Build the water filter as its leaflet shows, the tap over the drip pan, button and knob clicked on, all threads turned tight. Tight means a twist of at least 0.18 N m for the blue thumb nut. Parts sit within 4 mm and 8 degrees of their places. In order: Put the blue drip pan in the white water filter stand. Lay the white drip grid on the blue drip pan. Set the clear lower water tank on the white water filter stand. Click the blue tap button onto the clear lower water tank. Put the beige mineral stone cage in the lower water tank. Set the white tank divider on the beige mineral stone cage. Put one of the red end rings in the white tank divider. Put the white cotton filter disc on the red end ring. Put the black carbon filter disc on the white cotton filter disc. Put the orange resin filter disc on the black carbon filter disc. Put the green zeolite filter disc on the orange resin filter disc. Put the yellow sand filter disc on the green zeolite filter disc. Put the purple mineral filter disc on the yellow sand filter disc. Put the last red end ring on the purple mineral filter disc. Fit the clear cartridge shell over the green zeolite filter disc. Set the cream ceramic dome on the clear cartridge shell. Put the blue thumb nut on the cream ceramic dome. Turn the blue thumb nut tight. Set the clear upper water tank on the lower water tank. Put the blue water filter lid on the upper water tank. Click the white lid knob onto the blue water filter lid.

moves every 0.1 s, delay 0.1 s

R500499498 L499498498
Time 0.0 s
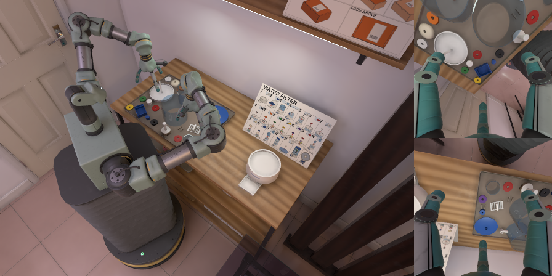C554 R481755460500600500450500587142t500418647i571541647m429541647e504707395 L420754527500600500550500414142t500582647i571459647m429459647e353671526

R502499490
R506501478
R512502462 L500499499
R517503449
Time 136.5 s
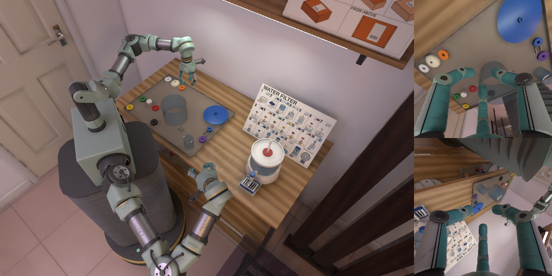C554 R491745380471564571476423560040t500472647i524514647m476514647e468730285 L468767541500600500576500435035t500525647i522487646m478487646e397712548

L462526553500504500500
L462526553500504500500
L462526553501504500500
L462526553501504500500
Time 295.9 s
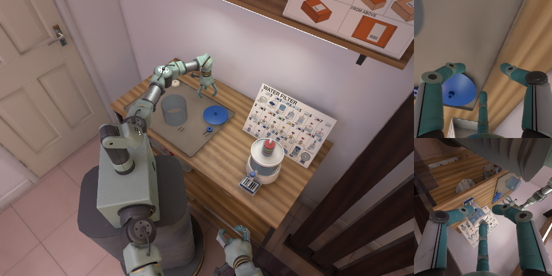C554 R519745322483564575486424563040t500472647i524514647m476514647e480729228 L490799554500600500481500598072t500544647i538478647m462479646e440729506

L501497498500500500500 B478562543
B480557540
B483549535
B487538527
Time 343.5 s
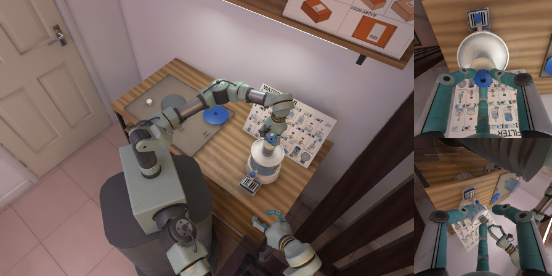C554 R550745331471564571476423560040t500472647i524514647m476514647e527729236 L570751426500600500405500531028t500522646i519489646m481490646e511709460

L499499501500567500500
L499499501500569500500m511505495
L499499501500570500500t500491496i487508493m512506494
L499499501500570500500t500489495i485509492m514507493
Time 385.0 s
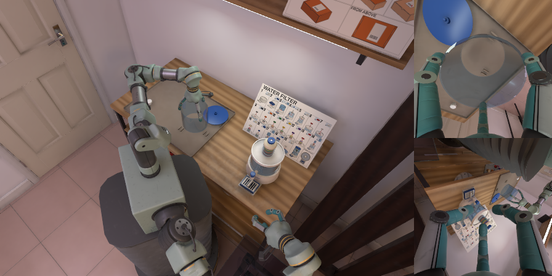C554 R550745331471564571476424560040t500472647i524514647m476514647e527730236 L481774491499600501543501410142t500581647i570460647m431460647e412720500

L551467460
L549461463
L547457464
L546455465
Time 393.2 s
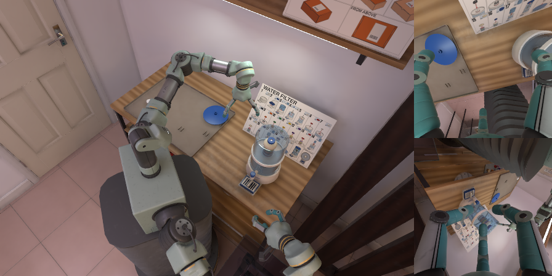C554 R550745331471564571476423560040t500472647i524514647m476514647e527729236 L536756477500600500590500457142t500594639i581453639m419453639e469697492

L468547547500483500500
L467547548500482500500
L468546548501482500500
L468546547501482500500
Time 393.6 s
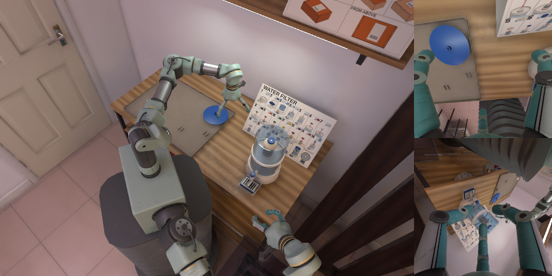C554 R550745331471564571476423560040t500472647i524514647m476514647e527729236 L526772493500600500597500476142t500594639i581453639m419453639e457707499

L468546547501482500500
L468547547500482500500
L469546545500483500500
L471546541500484500500
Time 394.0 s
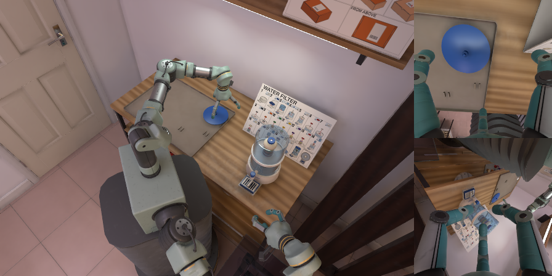C554 R550745331471564571476423560040t500472647i524514647m476514647e527729236 L516788509500600500600500496142t500594639i581453639m419453639e447716502

L478542531501488500500
L486538519
L494526508501497499500
hold
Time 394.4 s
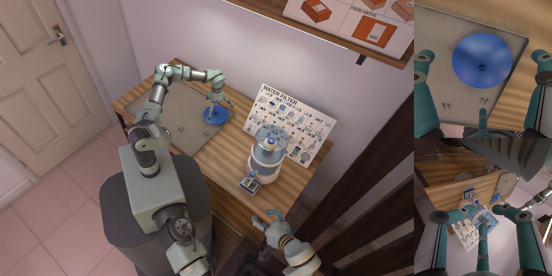C554 R550745331471564571476424560040t500472647i524514647m476514647e527729236 L509802519500600500600500509142t500594639i581453639m419453639e443723502

hold
L499499499500500500500
hold
hold
L498510499
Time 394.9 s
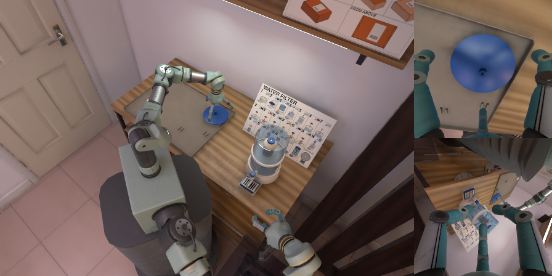C554 R550745331471564571476423560040t500472647i524514647m476514647e527729236 L508804519500600500600500510142t500594639i581453639m419453639e443724502

L498521498t500496502i494504503m505503503
L498526498t500498502i498501502m501501502
L499523498t500496502i494503503m505503503
L499518499t500490504i487507506m513507506
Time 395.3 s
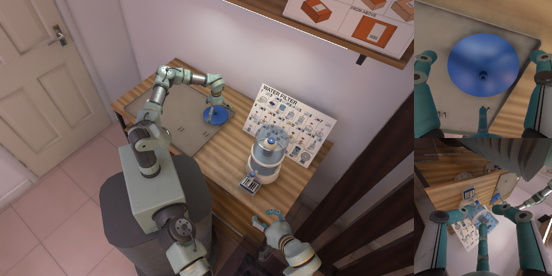C554 R550745331471564571476424560040t500472647i524514647m476514647e527729236 L508810519500600500600500510142t500592640i578455641m421455641e444727502

L499513499t500501500i501499500m499499500
L499508499
Li508496496m493496496
Lt500502499i504498498
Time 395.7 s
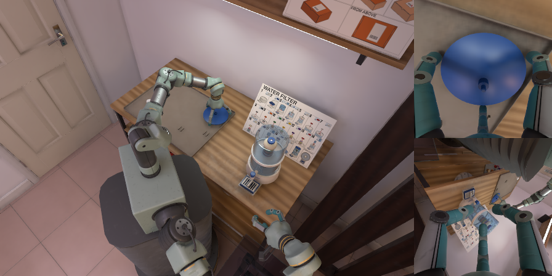C554 R550745331471564571476423560040t500472647i524514647m476514647e527729236 L508815519500600500600500510142t500590642i576456643m423455643e445729502

Lm499500499
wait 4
L500498498
hold
hold
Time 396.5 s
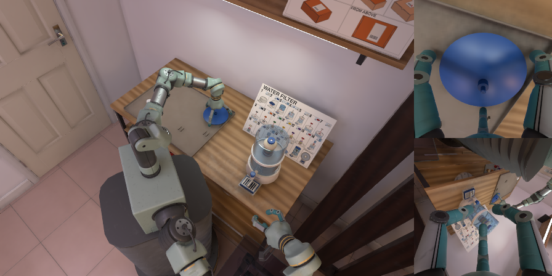C554 R550745331471564571476424560040t500472647i524514647m476514647e527729236 L508815519500600500600500510142t500592641i580454641m420454640e445729502

hold
hold
Lt500494504i494504504m504502503
hold
Lm504502503
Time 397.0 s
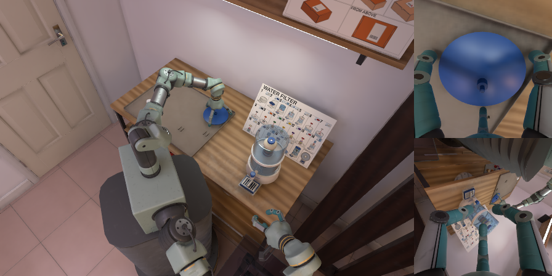C554 R550745331471564571476424560040t500472647i524514647m476514647e527729236 L508815518500600500600500510142t500589643i578455642m421455642e445729502

Lt500496502i495503503m505502503
Li496502503m505503503
Lt500497501i500499500m505503503
Lt500498501i500500499m504503502
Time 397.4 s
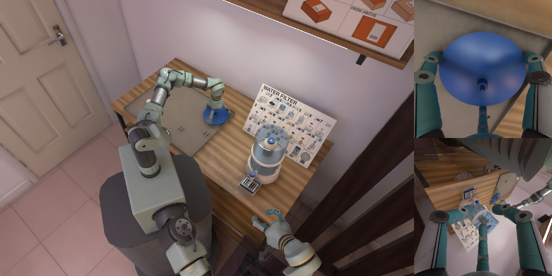C554 R550745331471564571476424560040t500472647i524514647m476514647e527729236 L508815518500600500600500510142t500584645i575457645m427458645e445729502

Lt500500499i495503502m502501501
Lt500496501i488507505m508504503
Lt500491503i482511507m513508505
Lt500489504i481511507m516509506
L499497499
L499495499i483510506m515508505
L499492500
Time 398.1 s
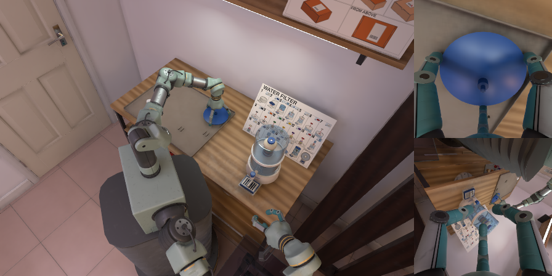C554 R550745331471564571476423560040t500472647i524514647m476514647e527729236 L508815518500600500600500510142t500583646i572459646m428459646e445729502

L499489500
L499486500
L499486499
hold
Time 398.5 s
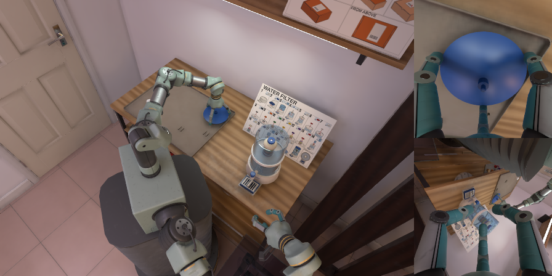C554 R550745331471564571476424560040t500472647i524514647m476514647e527729236 L508813518500600500600500510142t500584645i572459646m428459646e444728502

hold
hold
hold
L500483499
L501468496500501500500
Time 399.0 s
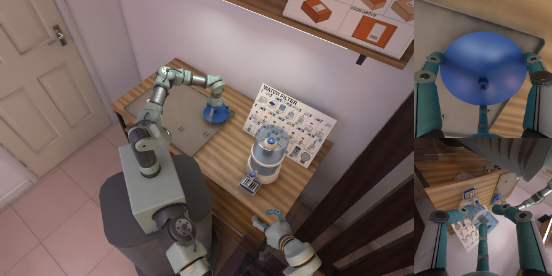C554 R550745331471564571476424560040t500472647i524514647m476514647e527729236 L508811518500600500600500510142t500584645i572459646m428459646e444727502

L506451489500502500500
L512445480500504500500
L519445469500506500500
L525449461500508500500e519477497
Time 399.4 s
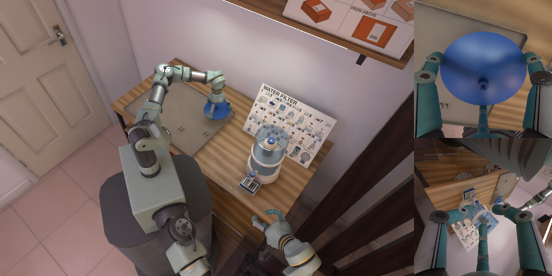C554 R550745331471564571476424560040t500472647i524514647m476514647e527729236 L510798516500600500600500508142t500584645i572459646m428459646e442722502

L527453456500509500500t500488504i484510506m514507505e526475495
L528455455500509500500e528477494
L528456455500509501500e530478492
L528455455500509500500e533477490
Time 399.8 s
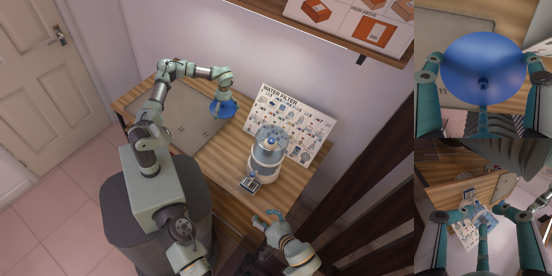C554 R550745331471564571476424560040t500472647i524514647m476514647e527729236 L519782503500600501600500498142t500584646i572459646m428459646e448715501

L528454455500509500500
L528455454500509500500
L528455454500509500500
L528455455500509500500
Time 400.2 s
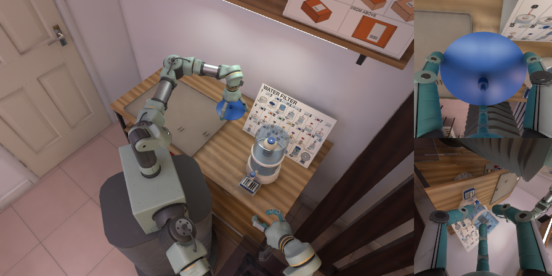C554 R550745331471564571476424560040t500472647i524514647m476514647e527730236 L529768488500600501599500488142t500584646i573459646m428459646e459707498

L528455455499509500500
L528455455500509500500
L528456455500510500500
L528457454500510500500
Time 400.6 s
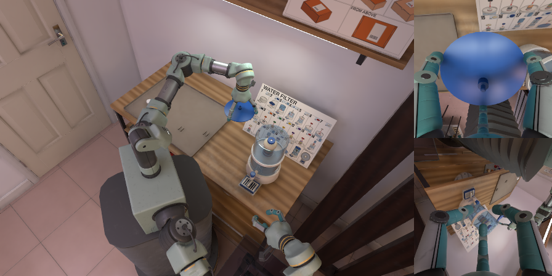C554 R550745331471564571476423560040t500472647i524514647m476514647e527730236 L539753473500600500597500478142t500584646i573459646m428459646e470698491

L530460453500510500500i484510505m513508504
L531465450500510500500
L533472448500510500500
L532480448500510500500
